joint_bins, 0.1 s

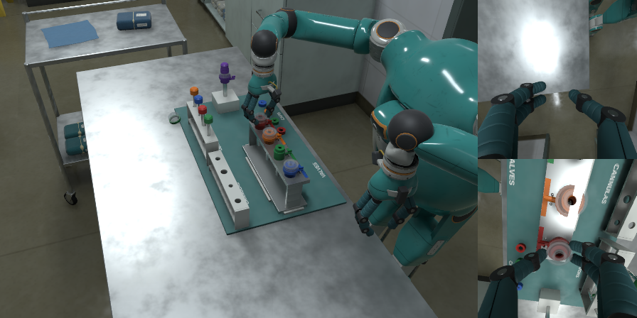R joints 81 65 -49 109 -88 102 -134, 449 -216 154, 1 0 -100, 96 26 1, 33, tips 0 -24 144, 12 26 146, -12 26 146. L joints 95 92 -58 111 -70 102 -145, 401 337 251, 1 0 -100, -99 17 -1, 34, tips 0 26 145, 12 -25 147, -12 -25 146. Torso joints 465. Base. Camera 857 822 945, -23 -72 -65, -95 31 0

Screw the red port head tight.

131 129 124 128 129 126 173 34 128 128 128 128 128 128 128 128 128 129 128 128 128 128 128 128 69 128 128 128 128 128 128 128 128 128 127 128 128 128
